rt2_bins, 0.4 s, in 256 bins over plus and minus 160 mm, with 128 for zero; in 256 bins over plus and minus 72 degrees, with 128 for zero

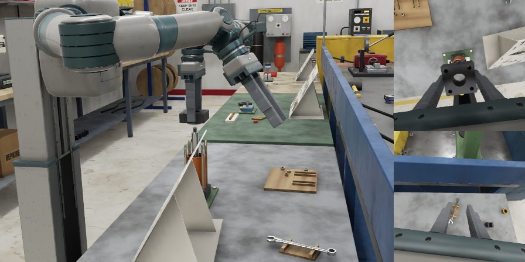R 654 -342 332, 57 -10 -82, -18 -98 0, 38. L 396 -29 273, 0 -1 -100, -4 -100 1, 76. Base. Camera 676 -1420 561, -19 95 -23, 98 19 -3

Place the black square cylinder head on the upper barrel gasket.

0 128 128 128 128 128 128 179 128 129 92 128 128 128 124 128 128 128
